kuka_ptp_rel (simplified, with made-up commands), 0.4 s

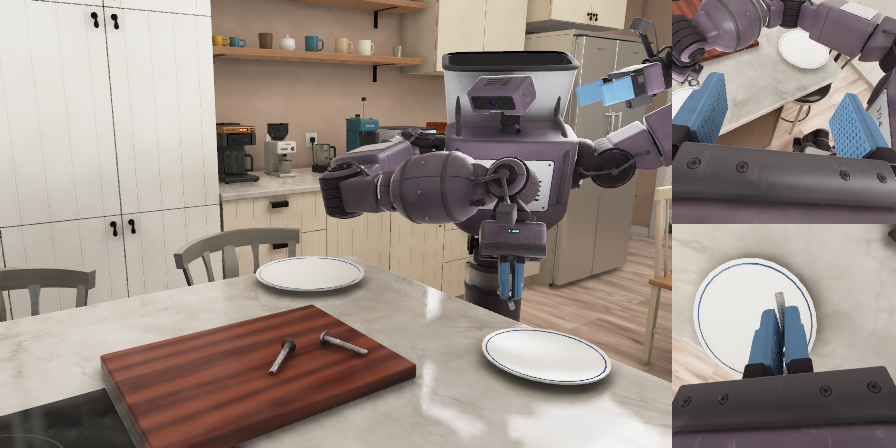R joints 89 41 -59 90 58 -88 -114, 746 -55 123, 45 0 -89, -2 -100 -1, 6. L joints 2 122 43 130 4 28 -59, 436 116 418, 17 -94 -31, -98 -17 -2, 94. Torso joints 190. Camera 1564 -174 405, -96 -18 -22, -18 98 0

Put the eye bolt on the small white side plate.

R: PTP_REL {A1 0.45, A2 -4.98, A3 -1.43, A4 -2.87, A5 -0.85, A6 2.93, A7 -3.09}
R: GRIP(0.0)
L: PTP_REL {A1 0.00, A2 0.08, A3 0.04, A4 0.02, A5 0.04, A6 -0.06, A7 0.00}
